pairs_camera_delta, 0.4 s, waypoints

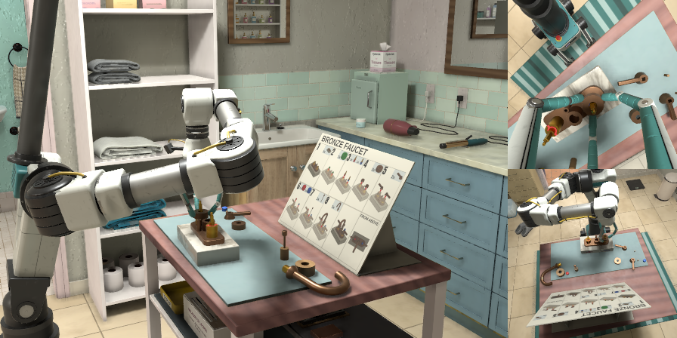R -144 113 1523, 1 97 25, 69 -19 70, 39, tips 0 -25 199, 23 13 200, -23 14 200. Base. Camera 581, -1 -97 -25

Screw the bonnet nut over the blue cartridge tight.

position x=-1 y=+0 z=+1 rotation rx=+0.4 ry=+54.9 rz=+14.1 grip=-20 thumb thumb_x=+0 thumb_y=+30 thumb_z=-11 index index_x=-41 index_y=-23 index_z=-19 middle middle_x=+39 middle_y=-24 middle_z=-18 | base forward=+0 left=+0 turn_left=+0.0
